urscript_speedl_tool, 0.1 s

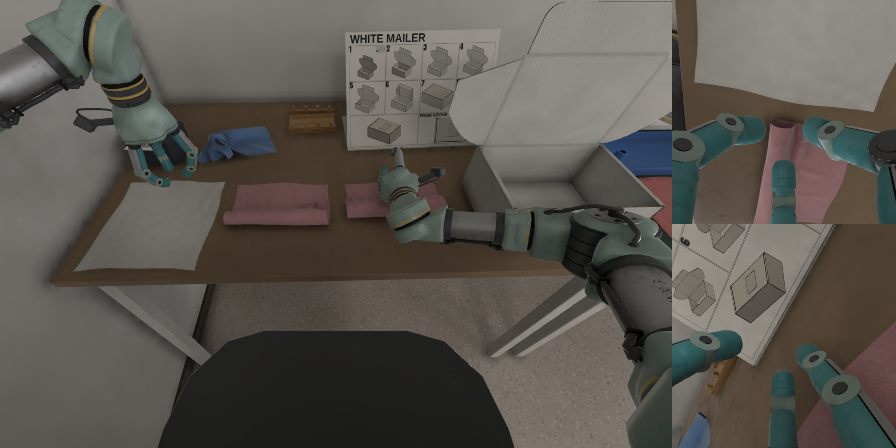R 143 488 589, 0 27 96, 0 96 -27, 34, tips 0 -40 144, 12 12 155, -15 8 155. L -319 377 445, 0 100 0, -65 -1 76, 31, tips 0 24 146, 20 -12 147, -20 -12 147. Base. Head 0 50. Camera 537, 0 77 64, 100 0 0

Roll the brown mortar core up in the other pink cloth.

speedl(in_tool([0.000, -0.008, 0.029, 0.00, 0.00, 0.00]), a=5) # right
rq_move(193) # right
set_thumb([0.000, 0.000, 0.000]) # right
set_index([0.000, 0.000, 0.000]) # right
set_middle([0.000, 0.000, 0.000]) # right
speedl(in_tool([0.000, 0.000, 0.000, 0.00, 0.00, 0.00]), a=5) # left
rq_move(200) # left
set_thumb([0.000, 0.000, 0.000]) # left
set_index([0.000, 0.000, 0.000]) # left
set_middle([0.000, 0.000, 0.000]) # left
set_base([0.000, 0.000, 0.00])
set_head([0.00, 0.00])
